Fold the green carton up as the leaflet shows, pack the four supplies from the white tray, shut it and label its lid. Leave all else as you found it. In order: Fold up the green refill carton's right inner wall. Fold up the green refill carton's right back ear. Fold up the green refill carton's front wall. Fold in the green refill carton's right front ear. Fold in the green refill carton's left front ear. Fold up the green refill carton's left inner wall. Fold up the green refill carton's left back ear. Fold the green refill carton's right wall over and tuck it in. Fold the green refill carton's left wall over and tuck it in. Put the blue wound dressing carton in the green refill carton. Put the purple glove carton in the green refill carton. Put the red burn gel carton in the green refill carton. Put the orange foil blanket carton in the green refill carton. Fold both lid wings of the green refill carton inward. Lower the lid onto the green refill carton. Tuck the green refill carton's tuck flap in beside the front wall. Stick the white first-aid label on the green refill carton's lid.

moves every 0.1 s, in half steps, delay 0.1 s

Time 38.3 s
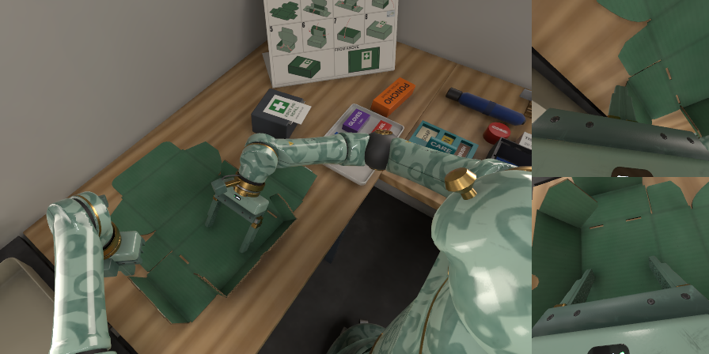C555 R473680330460576448421500561096e564652372 L426670309501600499600499507000e452621243

L496512504
hold
hold
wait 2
L496504501
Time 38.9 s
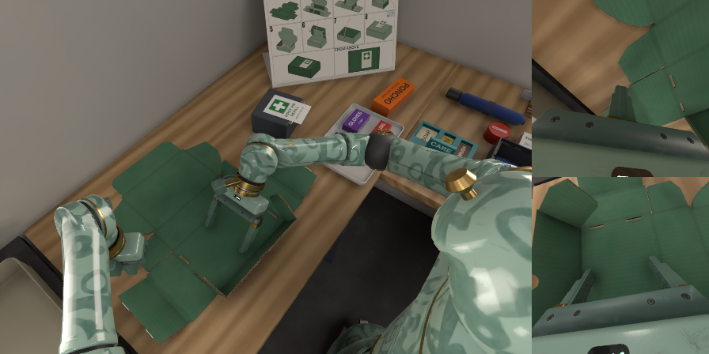C555 R473680330460576448421500561096e564651372 L425671310500600500600500508000e452622243

hold
hold
hold
L496524501497500503500
L494544503496500504500
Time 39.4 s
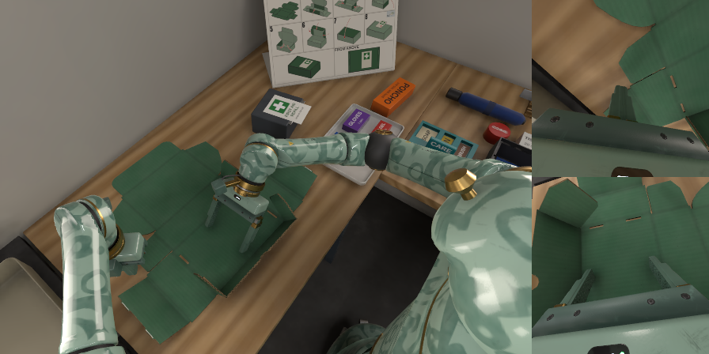C555 R473680330460576448421500561096e564651372 L425672310500600500600500508000e453623244

L497544503496502504500
L501530504
L503518506500500500500
L502506509
